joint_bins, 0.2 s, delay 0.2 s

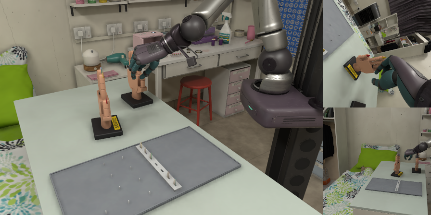R joints 43 21 70 117 -99 36 62, 555 81 211, 37 -40 -83, 88 43 19, 5, tips 15 32 125, 16 61 125, 6 43 75, -10 40 66, -21 39 59. Torso joints 617. Base. Camera 503 921 528, -3 -89 -46, -100 3 0

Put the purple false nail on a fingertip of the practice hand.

94 150 115 124 111 149 146 13 128 128 128 128 128 128 128 128 128 128 128 128 128 128 128 128 128 128 128
